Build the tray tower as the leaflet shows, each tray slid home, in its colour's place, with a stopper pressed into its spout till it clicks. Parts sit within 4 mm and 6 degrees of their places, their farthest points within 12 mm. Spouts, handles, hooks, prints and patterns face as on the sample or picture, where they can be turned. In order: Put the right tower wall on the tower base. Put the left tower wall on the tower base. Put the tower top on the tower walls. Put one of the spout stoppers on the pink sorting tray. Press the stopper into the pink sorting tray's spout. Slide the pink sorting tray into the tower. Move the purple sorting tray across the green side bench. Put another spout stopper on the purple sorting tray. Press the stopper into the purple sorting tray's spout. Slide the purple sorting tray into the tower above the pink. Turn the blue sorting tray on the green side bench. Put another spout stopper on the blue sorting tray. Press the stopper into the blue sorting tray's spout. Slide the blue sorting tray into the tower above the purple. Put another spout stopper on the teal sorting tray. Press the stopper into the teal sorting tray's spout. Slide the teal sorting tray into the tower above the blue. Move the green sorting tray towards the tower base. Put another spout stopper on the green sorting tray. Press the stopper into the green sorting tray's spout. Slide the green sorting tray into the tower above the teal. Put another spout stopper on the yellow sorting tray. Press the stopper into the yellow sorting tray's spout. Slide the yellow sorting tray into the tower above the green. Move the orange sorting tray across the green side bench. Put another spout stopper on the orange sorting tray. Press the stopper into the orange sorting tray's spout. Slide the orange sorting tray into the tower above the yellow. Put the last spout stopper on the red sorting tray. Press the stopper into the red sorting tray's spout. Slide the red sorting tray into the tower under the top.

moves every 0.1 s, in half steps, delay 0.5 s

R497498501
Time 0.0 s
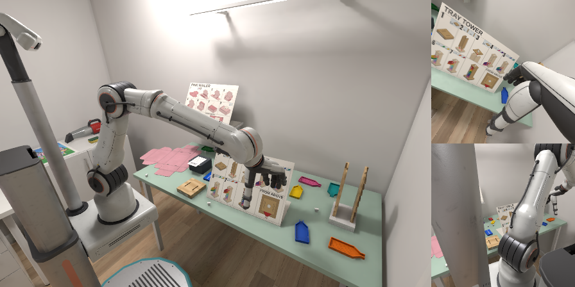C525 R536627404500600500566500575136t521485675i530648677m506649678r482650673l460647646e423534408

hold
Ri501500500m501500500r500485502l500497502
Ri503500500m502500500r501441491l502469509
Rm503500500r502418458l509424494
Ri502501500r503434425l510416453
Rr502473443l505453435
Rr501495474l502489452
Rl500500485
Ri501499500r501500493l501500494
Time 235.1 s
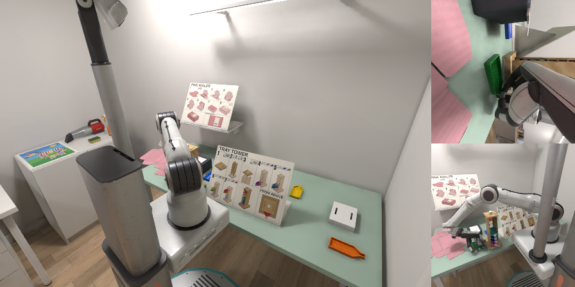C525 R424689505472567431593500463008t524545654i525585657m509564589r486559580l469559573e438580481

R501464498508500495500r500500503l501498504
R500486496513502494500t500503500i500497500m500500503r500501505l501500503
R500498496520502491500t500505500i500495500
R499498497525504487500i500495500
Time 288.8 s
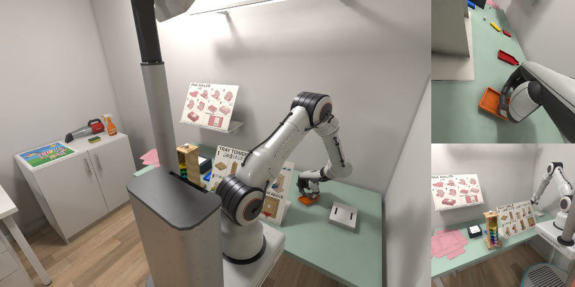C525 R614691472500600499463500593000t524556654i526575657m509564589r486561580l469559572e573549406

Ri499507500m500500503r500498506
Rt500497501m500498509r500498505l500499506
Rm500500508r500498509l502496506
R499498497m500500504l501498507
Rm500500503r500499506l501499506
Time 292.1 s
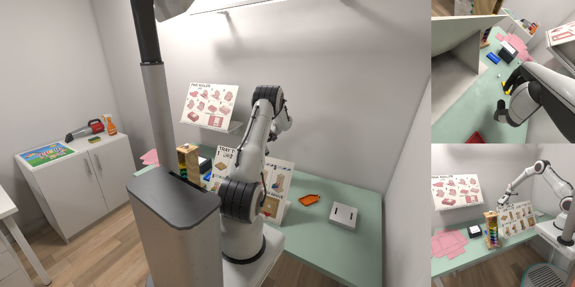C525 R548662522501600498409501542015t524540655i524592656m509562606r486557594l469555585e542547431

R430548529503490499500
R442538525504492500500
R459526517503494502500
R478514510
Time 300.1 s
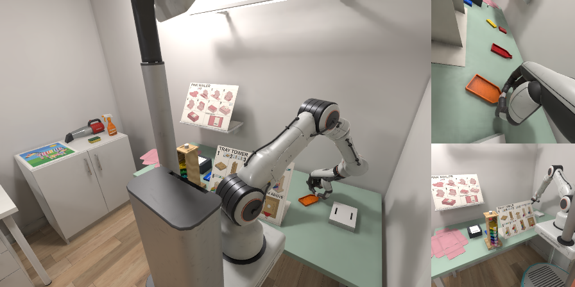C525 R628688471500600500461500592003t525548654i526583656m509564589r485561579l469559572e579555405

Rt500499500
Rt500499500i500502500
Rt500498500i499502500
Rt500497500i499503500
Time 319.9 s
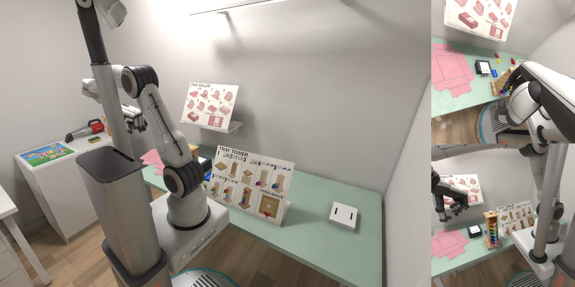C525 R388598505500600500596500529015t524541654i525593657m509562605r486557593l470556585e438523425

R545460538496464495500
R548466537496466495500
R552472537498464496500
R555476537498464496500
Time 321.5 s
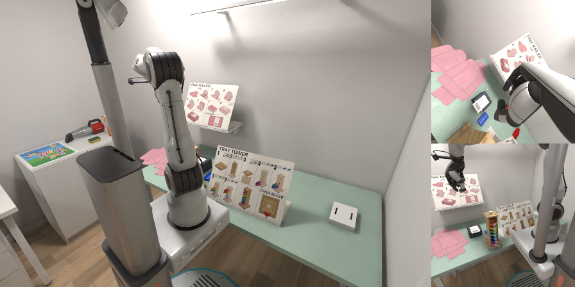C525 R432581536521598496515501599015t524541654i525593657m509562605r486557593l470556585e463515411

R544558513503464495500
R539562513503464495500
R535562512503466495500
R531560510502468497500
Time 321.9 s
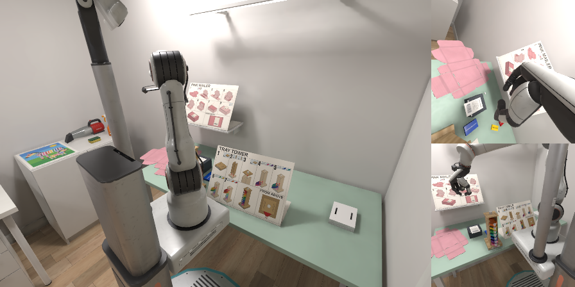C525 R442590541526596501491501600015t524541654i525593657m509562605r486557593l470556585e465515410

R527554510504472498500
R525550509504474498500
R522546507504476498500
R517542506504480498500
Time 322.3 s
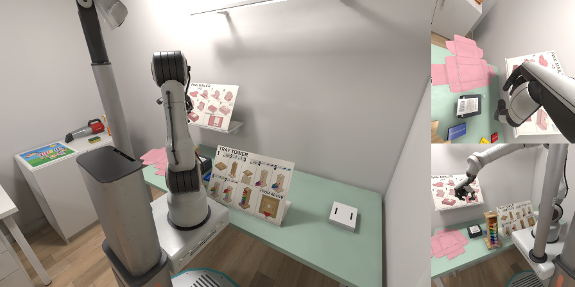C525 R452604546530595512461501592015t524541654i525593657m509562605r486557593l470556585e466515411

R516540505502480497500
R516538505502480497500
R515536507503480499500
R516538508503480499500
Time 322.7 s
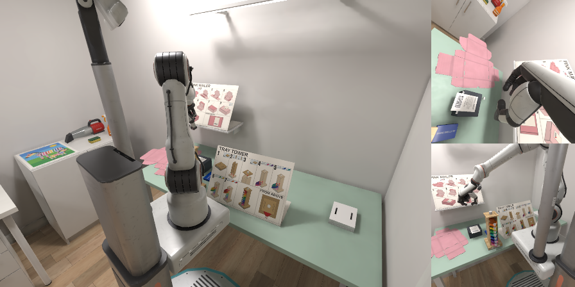C525 R457615549529593520442500582015t524541654i525593657m509562605r486557593l470556585e467515415

R517544511504480498500
R516552512504482498500
R519566519503490499500
R522582528
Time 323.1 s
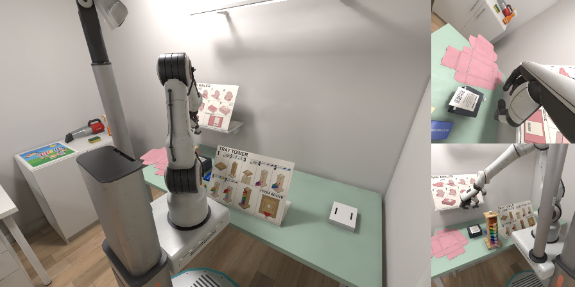C525 R460624551528592526431501572015t524541654i525593657m509562605r486557593l470556585e468516421

R523590535
R521592539
R516590546503498499500
R513590551
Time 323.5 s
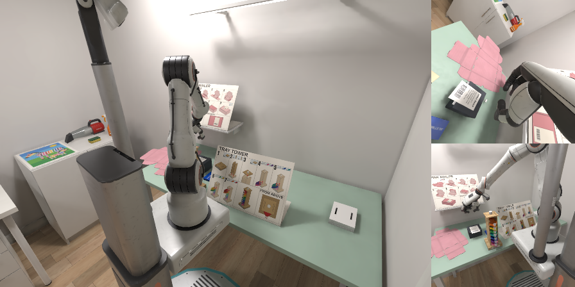C525 R463634554526591531423500564015t524541654i525593657m509562605r486557593l470556585e469518427

R512584557
R511578561
R511568566
R506556565
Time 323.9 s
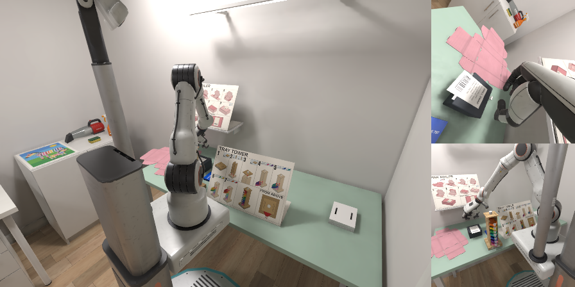C525 R468657564526592531422501563015t524541654i525593657m509562605r486557593l470556585e473529449

R503538552
R502522534
R500506519
hold
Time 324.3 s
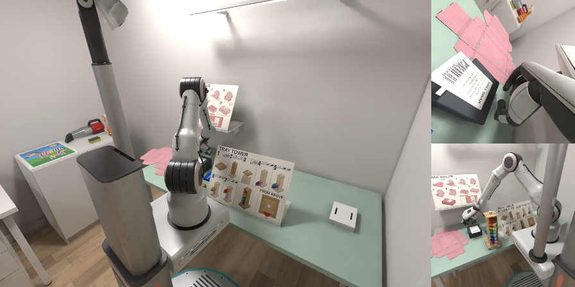C525 R471674576526592530422501563015t524541654i525593657m509562605r486557593l470556585e475539462

R500494500
hold
hold
hold
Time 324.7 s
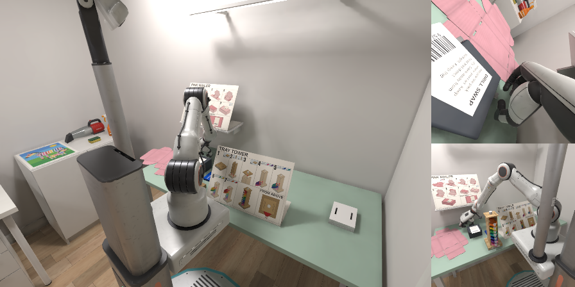C525 R472683586526592531422501563015t524541654i525593657m509562605r486557593l470556585e476552473

R499496497
R499494497
hold
hold
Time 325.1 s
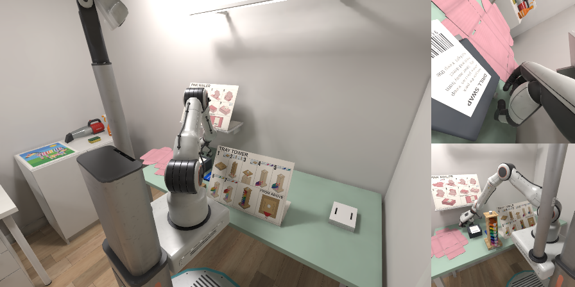C525 R472682587526591532422500563015t524541654i525593657m509562605r486557593l470556585e476552473

R499498497
hold
hold
R499498497
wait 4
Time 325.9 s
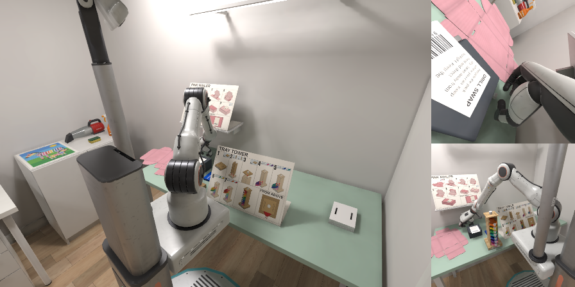C525 R471682587526591532422500563015t524541654i525593657m509562605r486557593l470556585e476551473

R499498497
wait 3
R501510498
R503522499t500502500i500498500
R504526500i500498499m500500499
R503522499i500498500m500500501
R501518498i500498499m501500500
R501514498i500498500m500500501
R499508497500498500500t500503500i500495500
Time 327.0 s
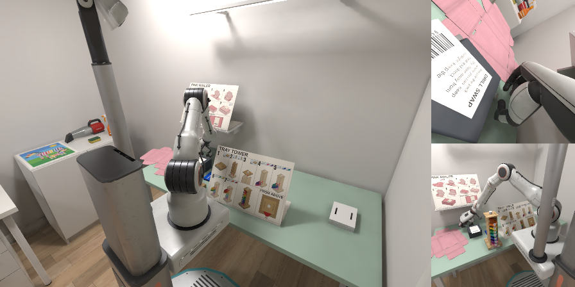C525 R471685587526591532422500563014t524541654i525593657m509562605r486557593l470556585e476553474

R499502497t500504500
Ri500495500
Rt500503500i500495500
Rt500503500i501495500
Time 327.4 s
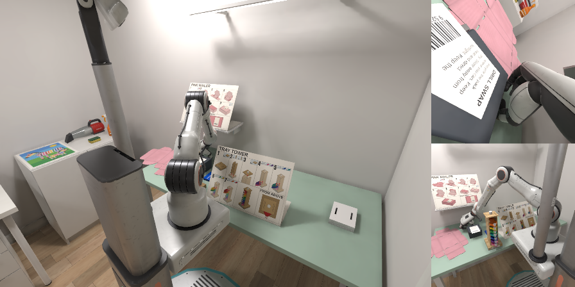C525 R472690587526591531422500563011t524543654i525590656m509562605r486557593l470556585e476556476

Rt500503500i501495500
R499494497t500500499i500498499m500501499
R499480494t501503498i501496497m500500496r499501497l500501497
R496462491t501505497i501494496m500500495r500500496l501500496
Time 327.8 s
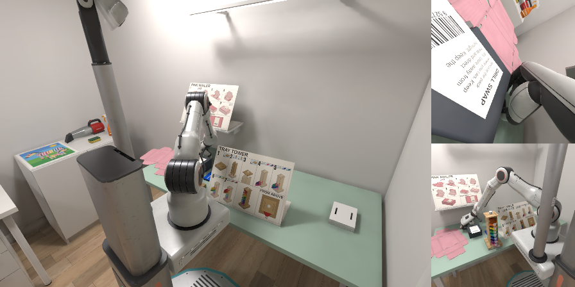C525 R472690587526591532422500562005t524547655i525585657m509561605r486557593l470556585e476557476

R493444474i501495497m500500495r500500496l501501496
R488434455t501507498i501494498m500500495r500500496l501501496
R488424440m500500496r500500496
R489422432t501506498m500500496r500501496l500501497
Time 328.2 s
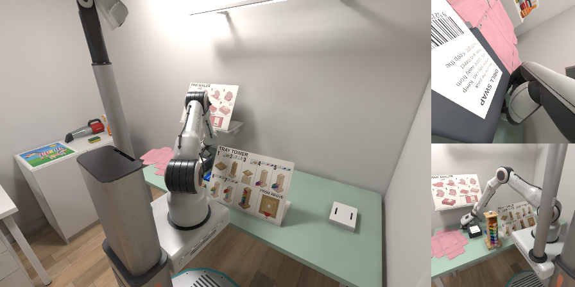C525 R472689587526591532422500562004t524547655i525583657m509562605r486557593l470556584e476557476

R492418426m500500496r500501496l500501497
R497418430497502501500m500500496r499501496l500501497
R503416431497504501500m500500496r499501496l500501497
R511416434497506501500
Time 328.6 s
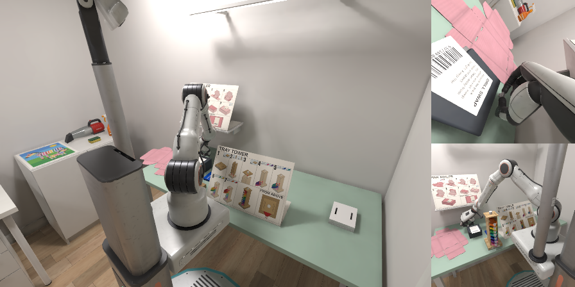C525 R470675579526591533422500562002t524549654i526583657m509562597r486557587l470557578e475543466

R517414435497510501500m500502498r500502498l500501498
R523414441496510500500
R531412446496510500500
R539414449494510501500m500501499r499502499
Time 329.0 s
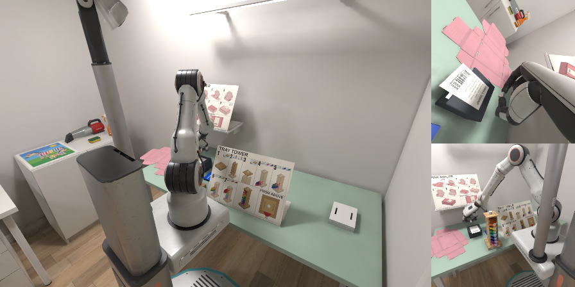C525 R469656564526591533422499563002t525549654i526583657m509562592r486558582l469559574e473528448

R548416454494508501500
R555414461494506501500
R562418465
R569422472497504501500
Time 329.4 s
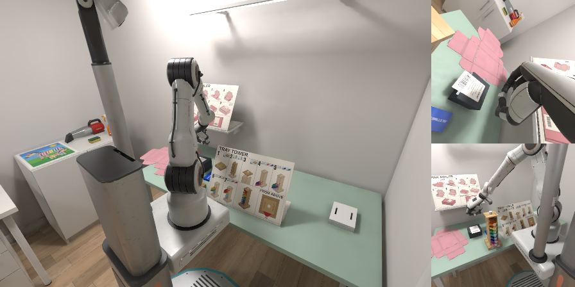C525 R472639553527591531426499568003t525549654i526583657m509564590r486560580l469560573e472520433

R578426478497502501500
R583430484494500501500
R591436491496498500500
R596446497496498500500
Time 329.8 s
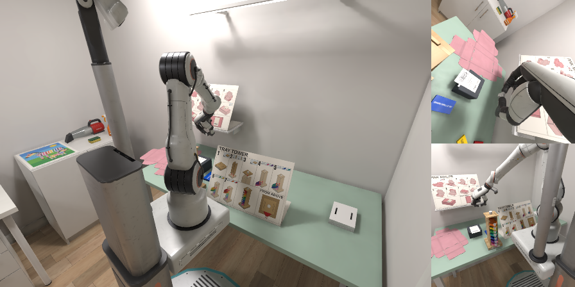C525 R484618543527592528430499571004t525549654i526583657m509565589r485561579l469560572e471515413

R602458503497496501500
R606470507497496501500
R607486513498496499500
R606502519499494497500
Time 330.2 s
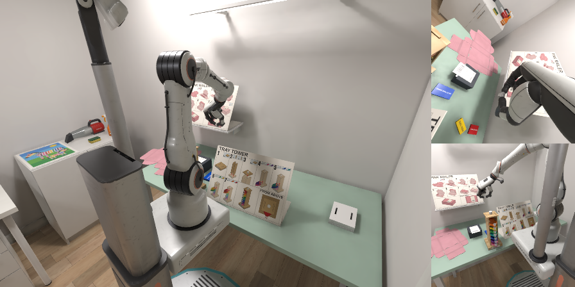C525 R502603539526593527429499571004t525549654i526583657m509565589r485561579l469560572e472515410

R604524523
R595540522501498498500
R585558523501498498500
R572572521502498497500
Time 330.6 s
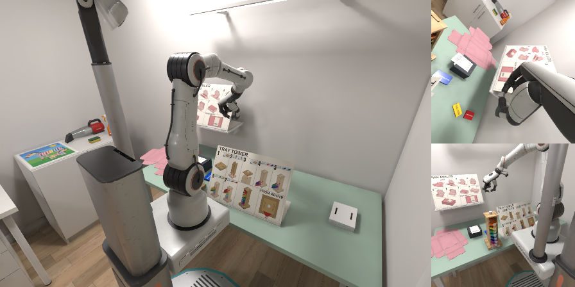C525 R524596541525593527427499568004t525549654i526583657m509565589r485561579l469560572e480517419

R557584519504500498500
R544590516505504496500
R535596512503506495500
R522602509502506497500
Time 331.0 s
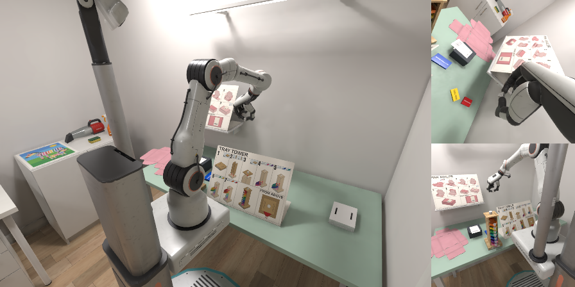C525 R543603546524593528425500566004t525549654i526583657m509565589r485561579l469560572e490522429

R512606507504508498500
R504606505505510496500
R496598502502510497500
R493590500502510497500
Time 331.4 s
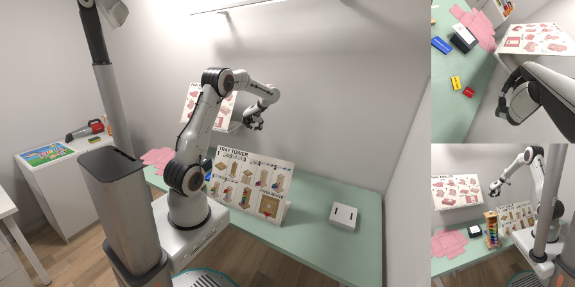C525 R556625551526592528426500567004t525549654i526583657m509565589r485561579l469560572e502531440

R491568499502508497500
R490546496501506498500
R495520497
hold
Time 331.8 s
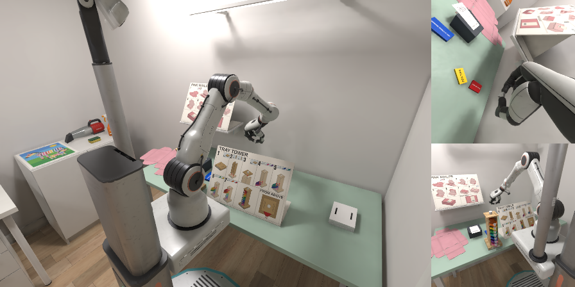C525 R558648552528592527430500572004t525549654i526583657m509565589r485561579l469560572e507537446

hold
B500499500
B501493500
B502481500
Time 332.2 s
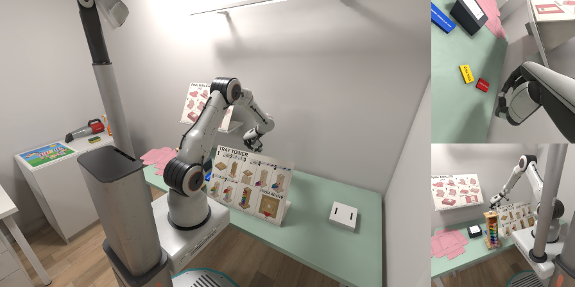C525 R557659552530592526434501575004t525549654i526583657m509565589r485561579l469560572e508539448

R502498497 B504467500
R503498495502500501500 B505455500
B506446500
B506441500
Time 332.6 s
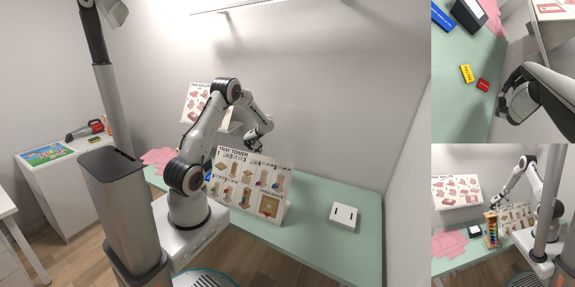C525 R557659552531591526434501575004t525549654i526583657m509565589r485561579l469560572e509539448

B506439500
B506441500
B506446500
B505455500
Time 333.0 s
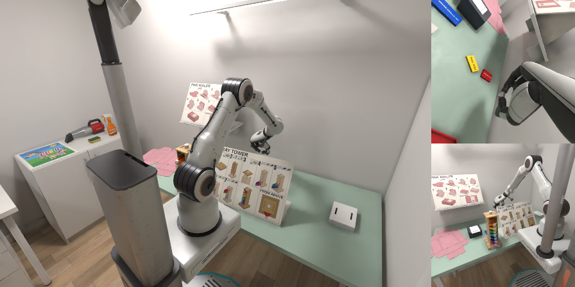C525 R573659541531591527434501575004t525549654i526583657m509565589r485561579l469560572e524539437

B504466500
B502480500
B501492500
hold
